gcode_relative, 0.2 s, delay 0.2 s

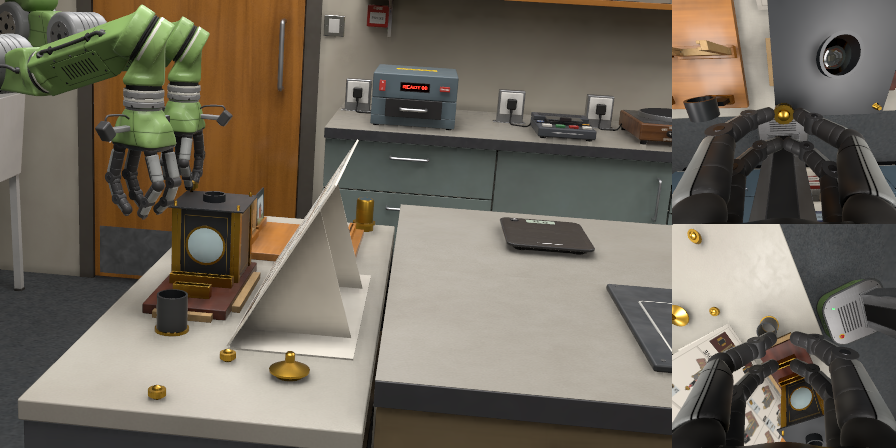R 458 -355 199, 0 0 -100, -91 42 0, 14, tips 18 -15 147, 18 15 147, -18 14 146, -18 -15 147. L 435 -29 172, 0 0 -100, -7 -100 0, 19, tips 19 17 146, 18 -18 146, -18 -7 142, -18 6 143. Base. Camera 863 -1707 543, -8 97 -25, 99 9 6

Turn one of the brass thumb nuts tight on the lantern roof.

T1 G91 G1 X0.0 Y0.0 Z0.0 A0.0 B0.0 C0.0 S14.3
T2 G91 G1 X0.8 Y3.5 Z0.0 A0.2 B0.2 C-10.7 S3.0
T2 M100 (thumb) 0.0 -4.0 -1.0
T2 M100 (index) 0.0 5.0 -2.0
T2 M100 (middle) 0.0 5.1 -2.0
T2 M100 (ring) 0.0 -4.9 -2.0
